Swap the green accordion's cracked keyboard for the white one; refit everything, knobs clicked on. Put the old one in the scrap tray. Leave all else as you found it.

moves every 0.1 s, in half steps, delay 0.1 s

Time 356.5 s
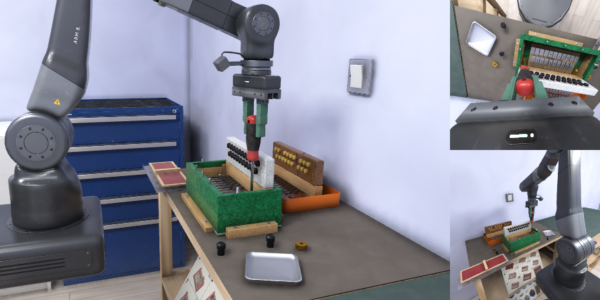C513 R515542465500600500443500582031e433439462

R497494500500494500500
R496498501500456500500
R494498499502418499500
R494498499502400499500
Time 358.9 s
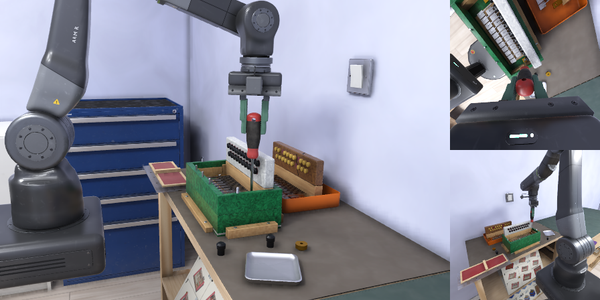C513 R514540463500600501600500494031e432438461

R500500503499404498500
R501510502500440500500
R498516501500486500500
R497512500500536500500
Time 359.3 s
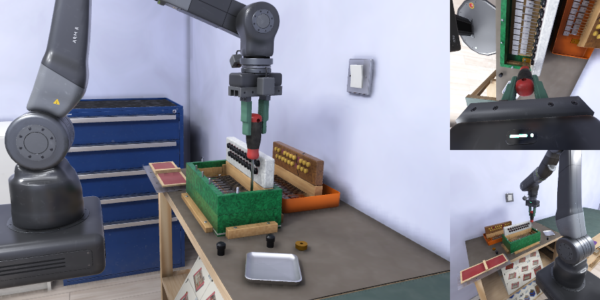C513 R515541464500600500583500555031e433439462

R496508498500568500500
R496508498500552500500
hold
hold
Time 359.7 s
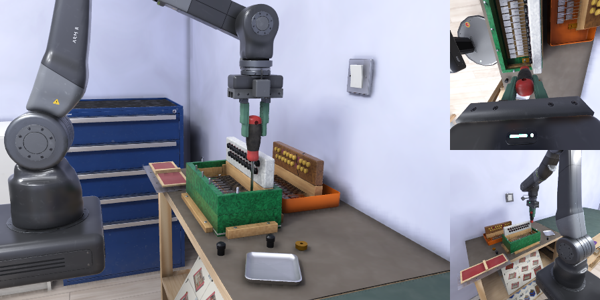C513 R514542464500600501596499528031e433439462

hold
R498508497501548502500
R497508500500594503500
R494508502498610501500
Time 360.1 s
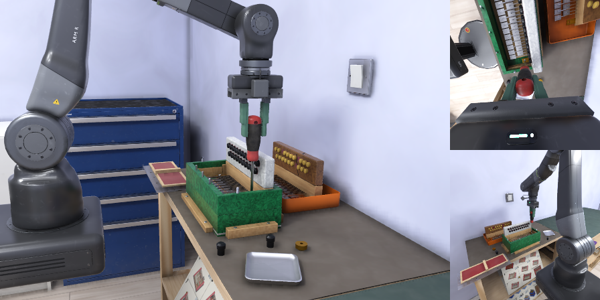C513 R514542463500600501599499512031e433439461

R494508502498612501500
R493508497501612502500
R494508499501612502500
R496508501500612503500
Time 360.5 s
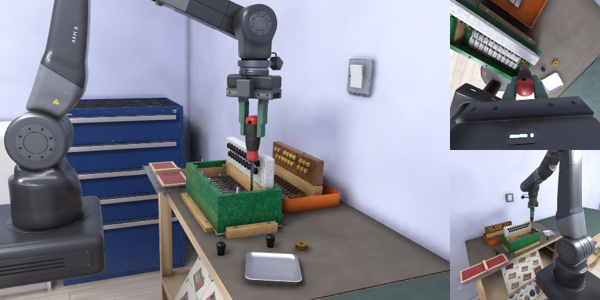C513 R513542464501600501582500443031e432438461

R497508502500610503500
R497508502500612503500
R497508502500612503500
R498508504500612503500
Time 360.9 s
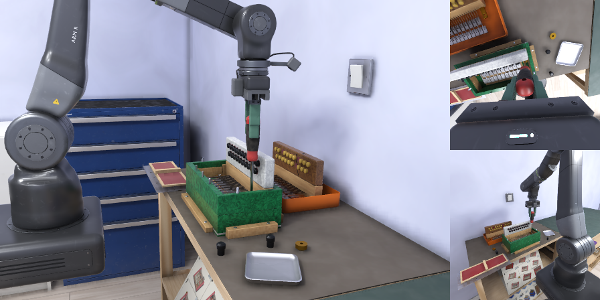C513 R513542464501600501502501400031e432438461

R498508504500606503500
R500508503500582503500
R497508500501556502500
R496508501500544500500
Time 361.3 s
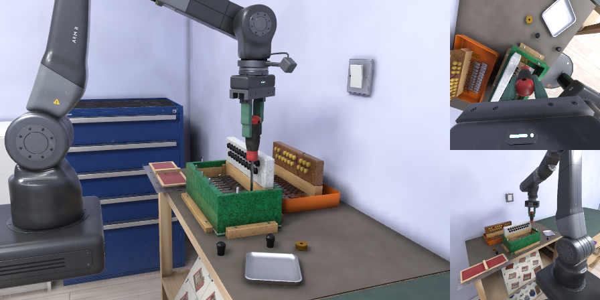C513 R513542465500600501435501424031e432438462

R496508501500542500500
R498508501500542503500
R498508501500542503500
R498508501500542503500
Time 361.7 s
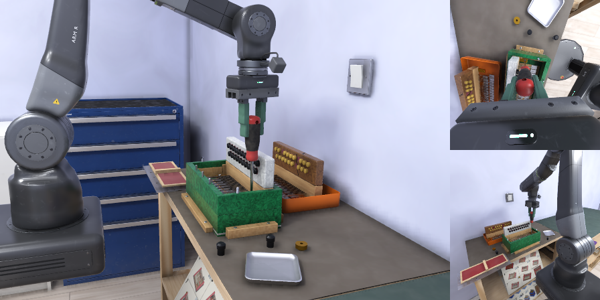C513 R513542465501600501415501448031e432438462

R497508500501544502500
R497508500501544502500
R497508500501540502500
R498508501500532503500
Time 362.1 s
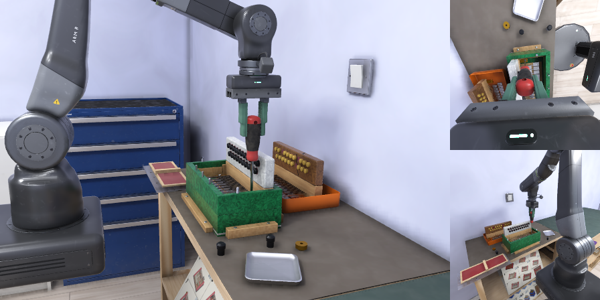C513 R514542465501600501403501476031e432438462

R498508501500522503500
R496508501500518500500
R496508501500518500500
R497508500501518502500
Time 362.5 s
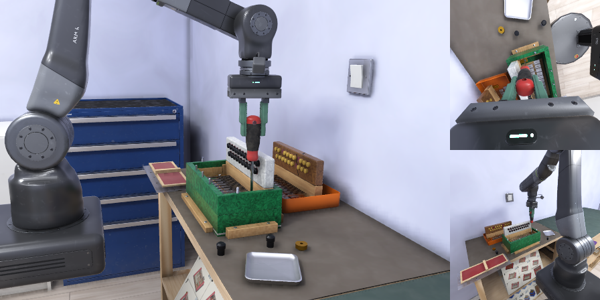C513 R514542465501600501400501492031e432438462

R498508501500516503500
R498508501500516503500
R500498500500498500500
hold
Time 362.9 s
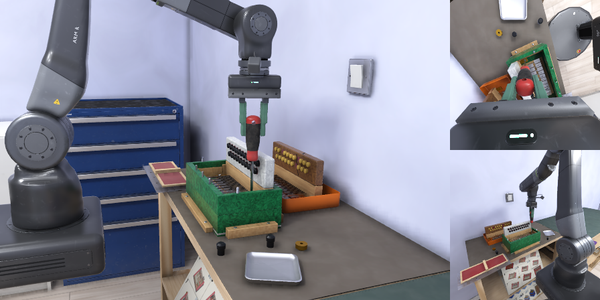C513 R514542465501600500400501501031e433439462

hold
hold
hold
hold
R496500498500494497500
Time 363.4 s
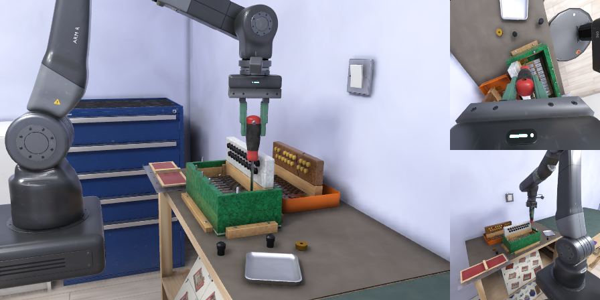C513 R514542465500600500400500498031e433439462

R496498498500490497500
R497498500
R500496500500498500500
R500494500
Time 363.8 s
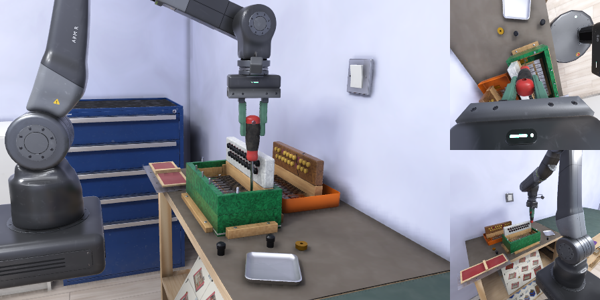C513 R514542465501600501400501494031e432438462

R499492498
R497494500
hold
hold
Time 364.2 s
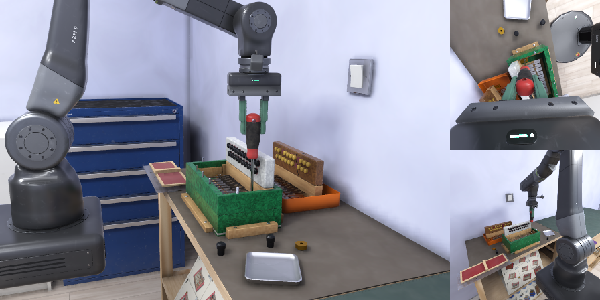C513 R514541465501600501400501494031e432438462

hold
R497474500
R495452503500496500500
R492450516501482502500
R485462530502464503500
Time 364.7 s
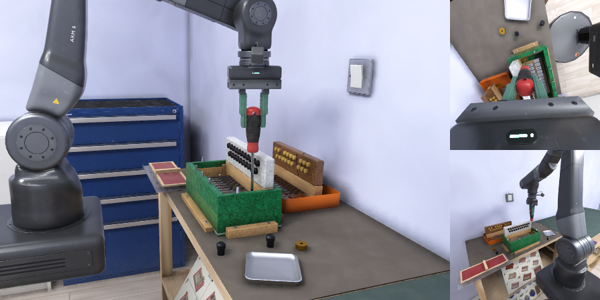C513 R514536465501600501400501492031e429437461

R473480548505438504500
R467494565507418507500
R463498573507410507500
R464498574507408507500
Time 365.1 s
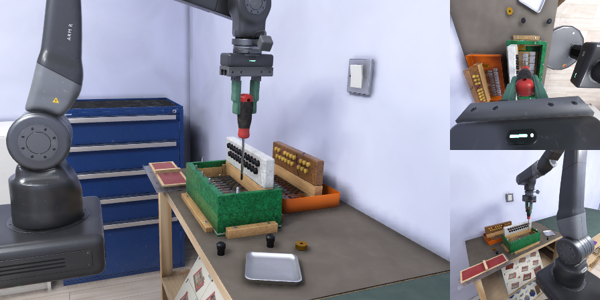C513 R508531475497600504413499450031e426437462

R464498577507408507500
R470500575509408509500
R473500573504408509500
R476498571500408510500
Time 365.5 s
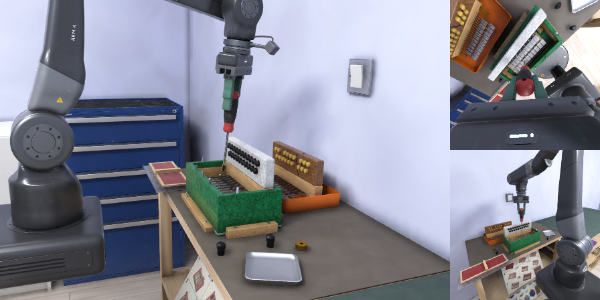C513 R501531492488599503466499406031e425437466

R480498568497410510500
R482498569494410509500
R486498571494408509500
R489500571495408511500
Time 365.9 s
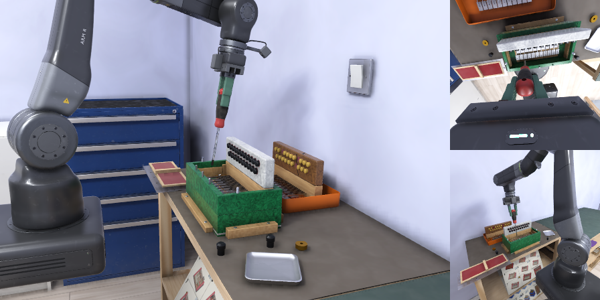C513 R497531506483598492527497404031e429439475

R490500573495408511500
R490498573494408509500
R491496570493410505500
R496498571492410503500
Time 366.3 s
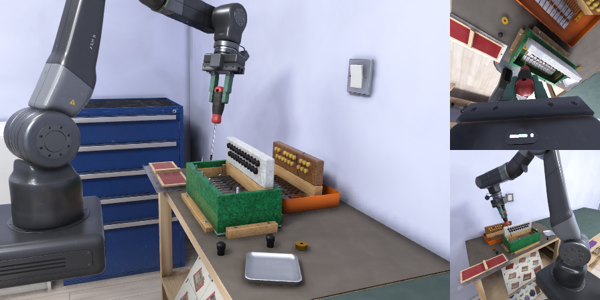C513 R494531524488596474588498452031e431443487

R496498574490408500500
R497498576490408497500
R494498575491408494500
R497500576491408494500
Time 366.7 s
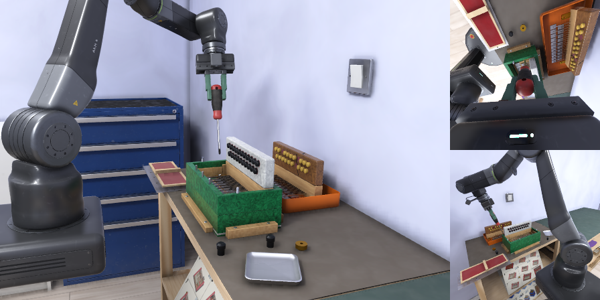C513 R493530541510594466598497520031e428446496

R502500569492408496500
R504506565492410496500
R505516563493410493500
R511530564493410493500
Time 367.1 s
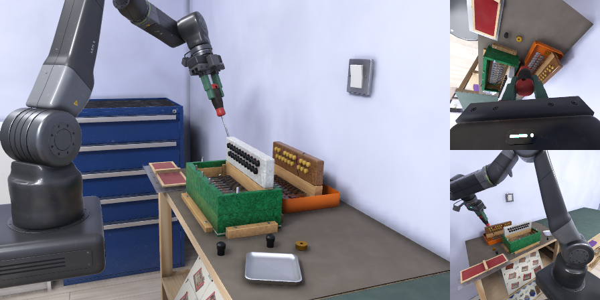C513 R493531557535591475562498579031e424447501

R530560557495414493500
R539592546499420491500
R537594528500438493500
R524578510502460496500
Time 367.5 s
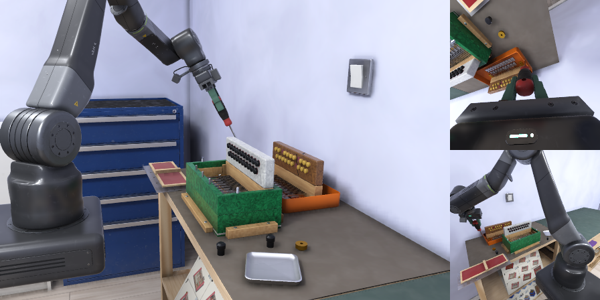C513 R499544571549587499501501600031e425449505

R512562499503480498500
R501550494
R487538492
R474530491
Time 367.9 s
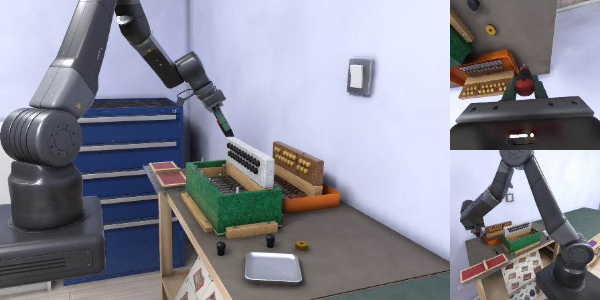C513 R502559573550586509481500598031e429453509

R460532489
R452544487
R452552487
R456556487
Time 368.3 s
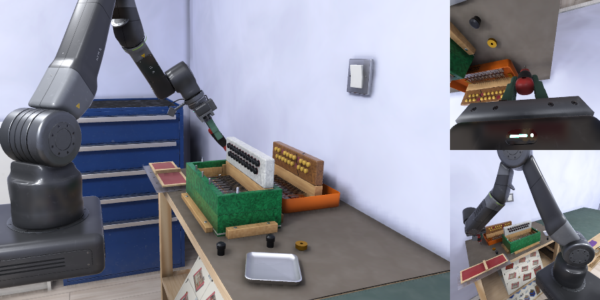C513 R494566571552585510481500598031e427453511

R462562488
R468562489
R471560491
R474560491
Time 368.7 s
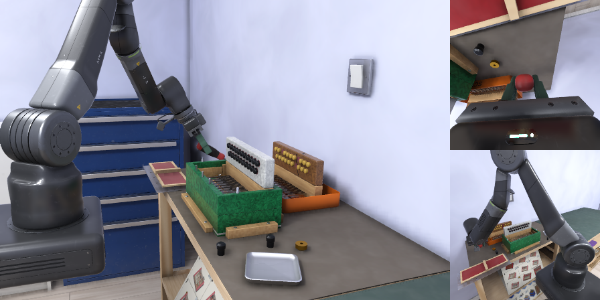C513 R487577570551585510482500598032e427457516

R484554494499500506490
R488552494499500508490
R492546496499500508490
R494536495
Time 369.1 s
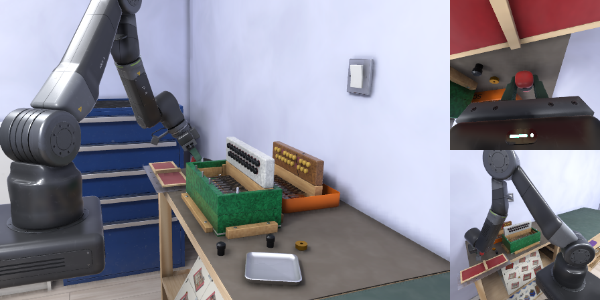C513 R482589569552585509482500598032e429462522

R495524493
hold
hold
hold
